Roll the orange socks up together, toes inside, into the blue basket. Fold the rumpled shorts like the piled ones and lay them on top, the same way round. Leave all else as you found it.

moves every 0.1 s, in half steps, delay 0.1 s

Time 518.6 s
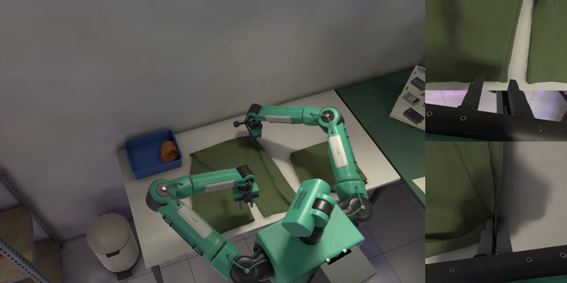C553 R546908556499600500465500594003e623817516 L533893450509598484598495522038e450812419

R518498500500508500500 B497483520
R516500500500508500500 B496483520
R516498500500508500500 B496484520
R517496499503506500500 B497484519
R516496500503506500500 B497484519
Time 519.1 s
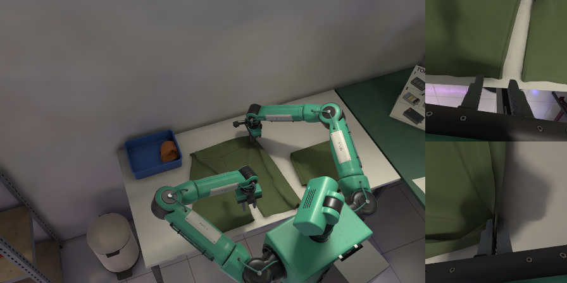C553 R546908556500600500465500594003e625816521 L536893449510598485596495529038e455812411

R514498501500506500500 B497485518
R514498501500506500500 B497486517
R514498498500506500500 B498487515
R512498498500506500500 B498488514
R510500499500506500500 B498489513
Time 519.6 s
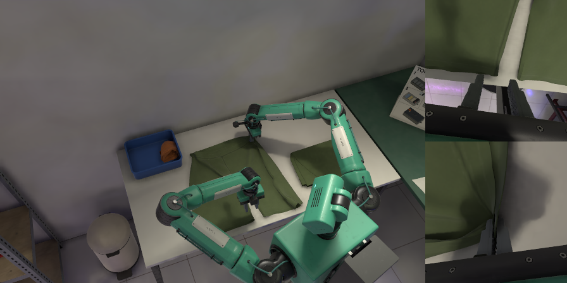C553 R545908556500600500465500593003e626816526 L539893448511598486594495534038e460812406

R510498499500504500500 B497490512
R510498499500504500500 B498492510
R509498498 B498493508
R506498498500502500500 B499495507
R504498499501502502500 B499496505
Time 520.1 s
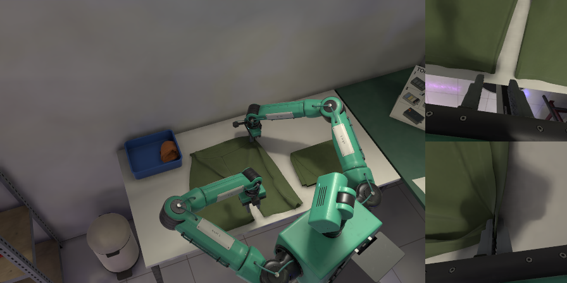C553 R545908556500600500464500593003e626815528 L540893448511598486593495538038e463812402

B500497503
hold
hold
hold
hold
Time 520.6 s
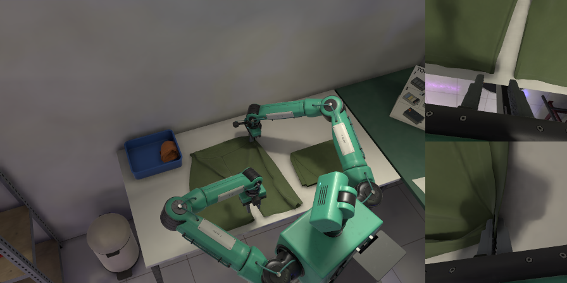C553 R545908556499600500464500593003e627815529 L540893448511598486592495538038e464812402

hold
L502494499
Re493500501 L502488499e500492500
R500500497e491496502 L500480497e498484501
Re488492502 L500474497e498478501
Re488492502 L500470497e498474501
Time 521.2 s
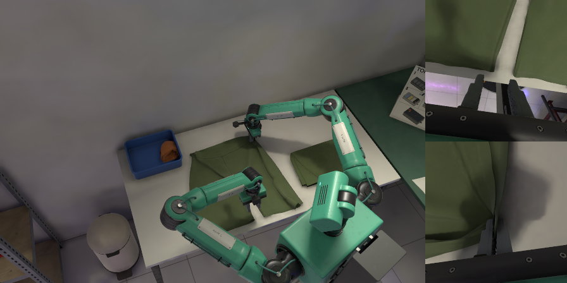C553 R545908556499600500464500593003e626814529 L540890448511598486592495538038e464809402

Re488490502 L500468497e500470500
Re486488502 L502462499e500464500
Re486488502 L502458499e500464500
Re486488502 L500456500e500462500
Re486490502 L499456498e499462498
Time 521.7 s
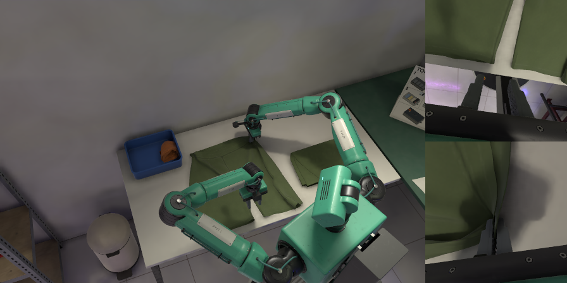C553 R545908556499600500464500593003e624809530 L541880448511598486592495538038e464799402

Re486490502 L500456497e499462498
Re487488500 L500456497e500462500
R502498499e486490502 L500458497e498464501
Re484488500 L502462499e500464503
Re483488499 L502466499e500466503
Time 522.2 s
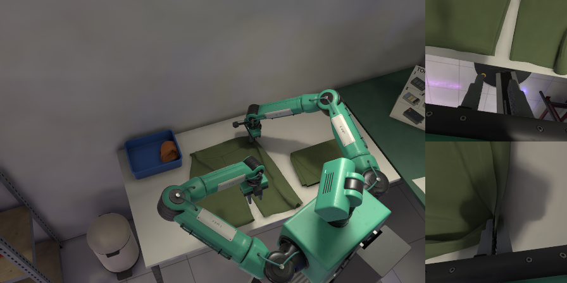C553 R545908556499600500464500593003e622805530 L540869448511598486592495538038e464788402

R499498498e486492499 L500470497e500470503
Re489496499 L500476497e498478501
R500496497 L502482499e498486501
L502490499e501492502
Le500498500
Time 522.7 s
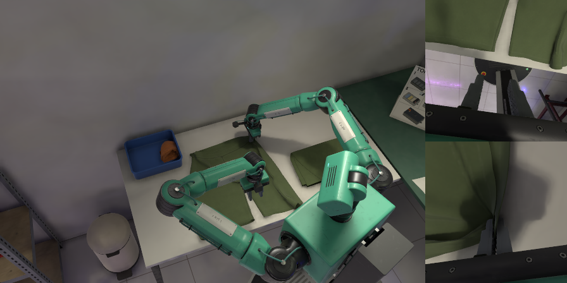C553 R545908556499600500464499593003e620802530 L540863448511598486592495538038e464782402

R502498499
L500496497
hold
hold
L518504503501500502506
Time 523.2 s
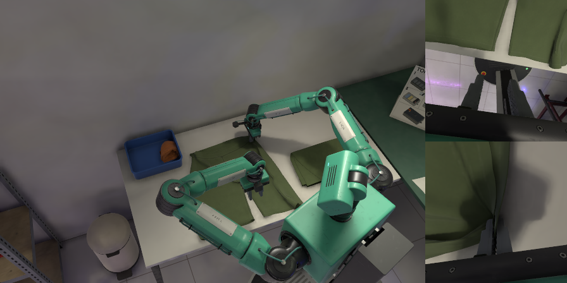C553 R545908556499600500464499593003e620802530 L540863448511598486592495538038e464782402

L539512509503502503500
L562522518504502505500
L576528522507502505500
L582534522508502506500
L582540522508502506500e567512582
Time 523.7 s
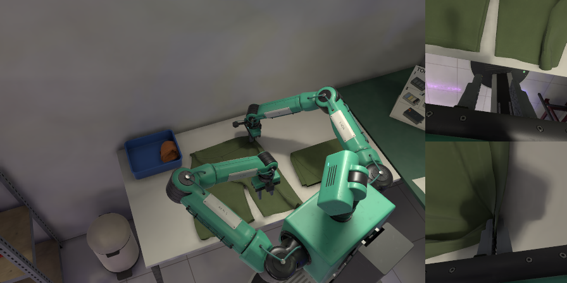C553 R545908556499600500464499593003e620802530 L554868452508599489593497537044e471783414

L579544522507502505500e572516578
L578546523507502505500e572522573
L575548523508502506500e573526567
L572552523508502504500e572530560
L568556521508502504500e572538554
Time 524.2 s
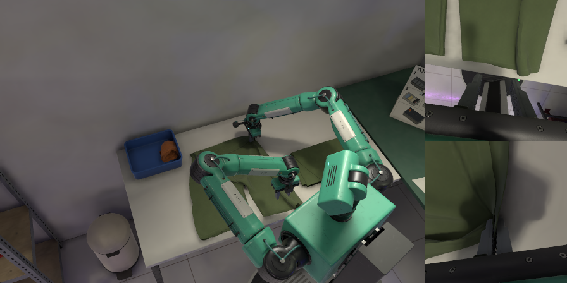C553 R545908556499600500464499593003e620802530 L576882459502600496594500535044e495789438

L562558521507500502500e569542547
L551550517506500500500
L533536511506500500500
L517518504
hold
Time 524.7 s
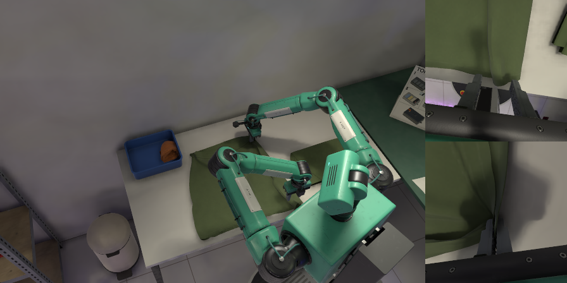C553 R545908556499600500464499593003e620802530 L588894464500600500594500534044e507796446

L500500497
hold
L500500497500500500506
L500504497
L500512497
L500522497
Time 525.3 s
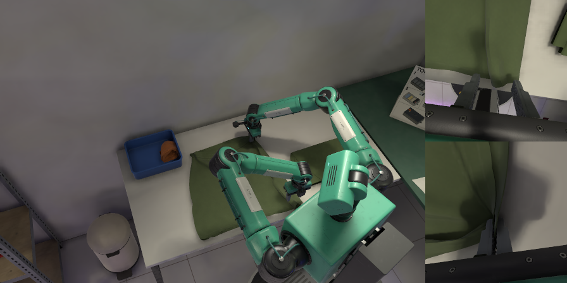C553 R545908556499600500464499593003e620802530 L588895464500600500594500535050e508798446

L500530500
L500532500
L500532500
L502532499
L500532500
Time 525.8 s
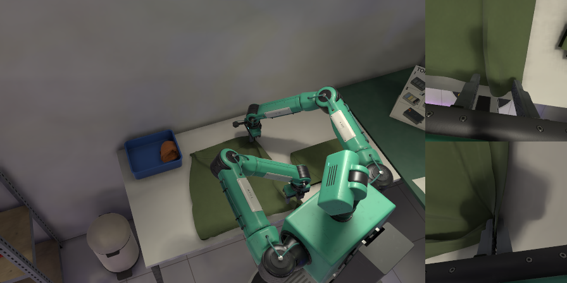C553 R545908556499600500464499593003e620802530 L588902464500600500594500535050e509802447

L500526500e494528500
L500518500e493530498
L499508498e494518500
L500502497e496508498
hold
